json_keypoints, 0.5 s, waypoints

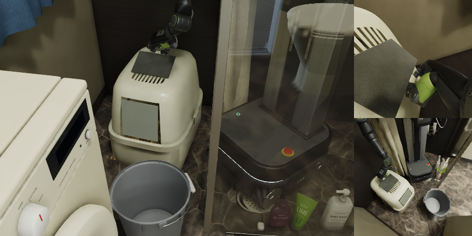R 261 -481 462, -21 -20 -96, 59 -81 4, 10, tips 19 32 97, 21 67 97, 6 50 62, -12 46 56, -25 45 52. Camera 972 710 1241, -43 -64 -64, -83 56 0
{"arm": {"points": [286.2, -456.4, 576.8, 252.1, -468.7, 461.4, 269.6, -493.0, 462.7], "thumb": [18.7, 32.3, 97.1], "index": [20.8, 66.9, 97.3], "middle": [6.4, 49.9, 62.0], "ring": [-11.7, 46.5, 56.2], "little": [-25.5, 45.0, 51.6]}}

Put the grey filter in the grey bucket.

{"arm": {"points": [314.7, -400.8, 621.1, 292.9, -431.0, 506.6, 306.1, -445.7, 509.7], "thumb": [20.3, 41.3, 92.8], "index": [22.0, 58.0, 93.8], "middle": [6.4, 49.9, 61.9], "ring": [-11.8, 46.5, 55.9], "little": [-25.3, 45.0, 51.6]}}
